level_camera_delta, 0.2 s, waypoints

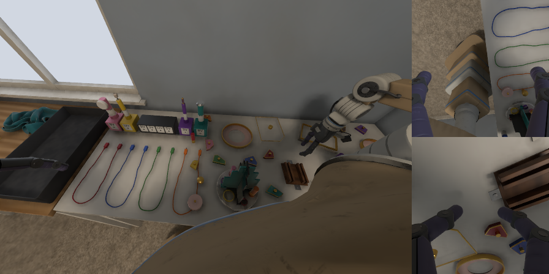R 436 523 348, -13 99 0, -50 -7 -86, 46, tips 0 -31 146, 0 31 147. L -341 287 70, 0 100 0, 20 0 98, 126, tips 0 75 146, 0 -74 147. Base. Head -29 52. Camera 608, 0 79 62, 100 0 0

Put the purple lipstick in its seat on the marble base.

R556487492503500499501t500500500i500500500 L500500500500500500500t500500500i500500500 B500500500
